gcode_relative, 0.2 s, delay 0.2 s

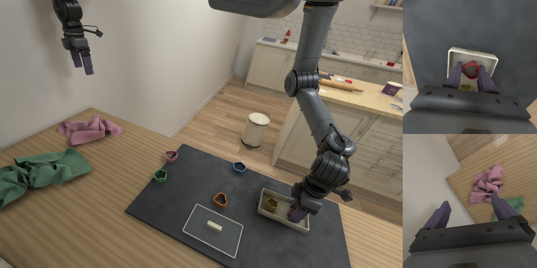R 465 -455 262, 0 0 -100, 0 100 0, 94. L 264 491 31, 0 0 -100, 96 30 0, 37. Base. Camera 760 420 570, -65 -47 -60, -65 75 12

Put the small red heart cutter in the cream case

T2 G91 G1 X0.0 Y0.0 Z0.0 A0.0 B0.0 C0.0 S52.4
